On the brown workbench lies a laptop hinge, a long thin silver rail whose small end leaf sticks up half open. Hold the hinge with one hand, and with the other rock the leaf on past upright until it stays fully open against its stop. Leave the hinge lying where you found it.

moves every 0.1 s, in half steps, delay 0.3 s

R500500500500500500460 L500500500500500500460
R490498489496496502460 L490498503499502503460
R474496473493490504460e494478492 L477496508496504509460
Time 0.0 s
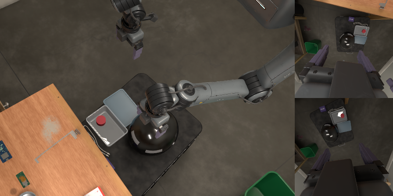C565 R513782426500600500440500580094e485692489 L533783351500600500440500580094e617751375

R453494452488484506500e492472489 L458492515492506515500
R435492432482476509460e495482494 L443488521490508519500
R429490424479472511460e500498500 L435486523489508522460
R427488421479470511460 L433486523488510524460
R427490421479470511463 L433486523488510524460
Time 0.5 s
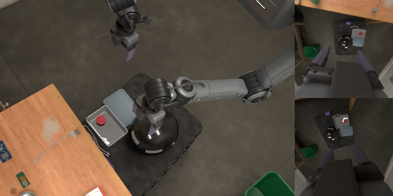C565 R506781418497600493433503574059e484688488 L527782353492600496443499582079e617751375

R428488418477472512500 L433486523488510524460
R429488420477472512500 L433486523488510524472
R430488422479472511500 L434484525490510523500
R430488422479472511500e498496479 L434482525490510523500
R430488422477470512500e499496471 L434484525488510524500
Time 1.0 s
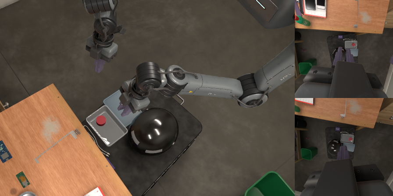C565 R486778396491595471414508551000e483688486 L508778360469594486452497587007e613749371

R430486422477470512500e500502466 L434486525488510524500
R432488421478472509500e502506456 L434484525488510524500
R430488422478472509500e505506453 L434482525488510524500
R432486421477472512500 L434482525490510523500
R444488437482476509500 L448486521491508518500
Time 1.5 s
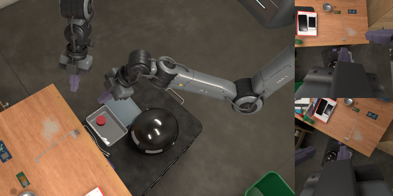C565 R466775374493586450403506524000e483688479 L489774367448583479461498592000e607745363

R464494458488484506500 L467490515493506513500
R482498478493492504500 L482496509
L494500505499500503500
hold
L502500499
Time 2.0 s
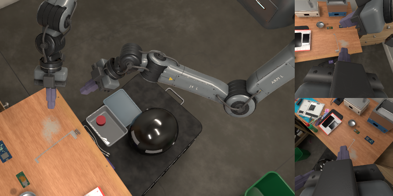C565 R451772358498577436400500502000e485690465 L476770372433571477468500595000e599740359

hold
R500502500 L500502500
R500510500e499506498 L500510500e500508500
R500518500e499516498 L500520500e500520500
R502528499e500528500 L502528499e500530500
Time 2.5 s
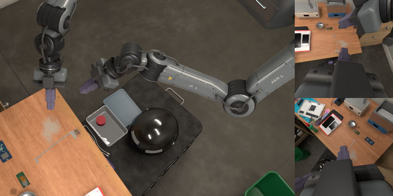C565 R451772358499577436400500502000e485690464 L475770373433570477467500595000e598740359

R502536499e500538500 L500534500e500536500
R500544500e502544499 L500544500e500540500
R500550500e501546497 L500550500e503542501
R500548500e501544497 L500548500e503542501
R500544500e502542499 L500544500e500542500
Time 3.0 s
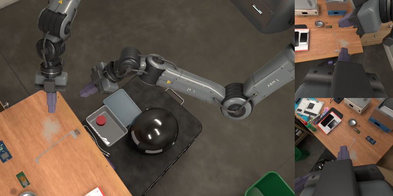C565 R451780357499577436400500502000e486696464 L475778372433570477467500595000e598746359

R500542500e500542500 L500542500e500542500
R500540500e500542500 L500540500e500542500
R500540500e500542500 L500540500e500542500
R500542500e500542500 L500542500e500542500
R500540500e500540500 L500540500e500540500
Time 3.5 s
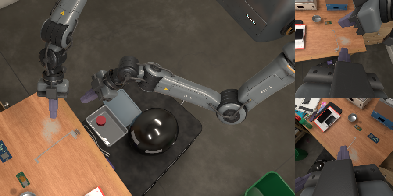C565 R451793357499577436400500502000e486709463 L475791372433570477467500595000e598758359

R502536499e498538501 L500536500e500538500
R500538500e500538500 L500538500e500540500
R500540500e500540500 L500540500e500540500
R500542500e500540500 L501542502e500540500
R500540500e500540500 L500538500e500540500
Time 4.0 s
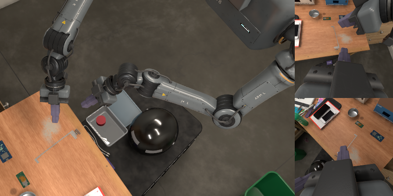C565 R451804357499577436400500502000e486720463 L475802372433570477467500595000e598769359

R500538500e500540500 L500538500e500540500
R500538500e500540500 L498540501e500540500
R500540500e500540500 L500540500e500540500
R500540500e500538500 L500538500e502540499
R500540500e500540500 L500540500e502540499
